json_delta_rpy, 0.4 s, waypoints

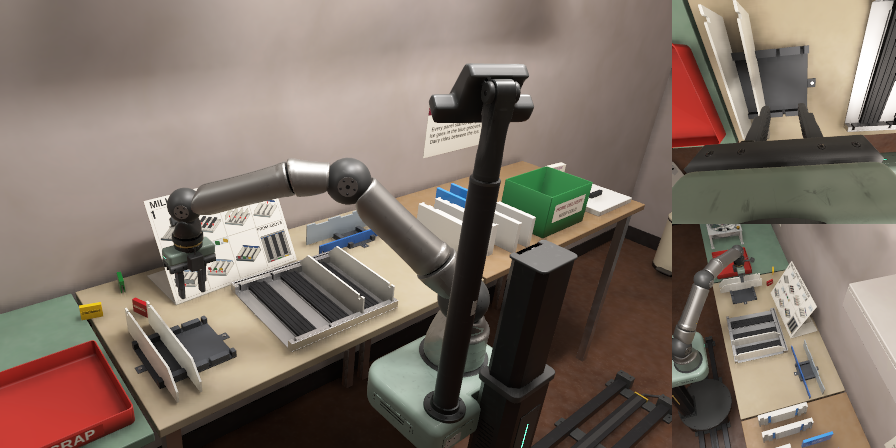R 468 469 172, 2 0 -100, 0 -100 0, 40. Base. Camera -599 903 917, 70 -56 -45, -61 -79 5

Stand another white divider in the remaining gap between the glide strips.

{"arm": {"position": {"x": 1.5, "y": 60.1, "z": -24.8}, "rotation": {"roll": 0.4, "pitch": 0.8, "yaw": 0.2}}, "base": {"forward": 0.0, "left": 0.5, "turn_left": 0.0}}
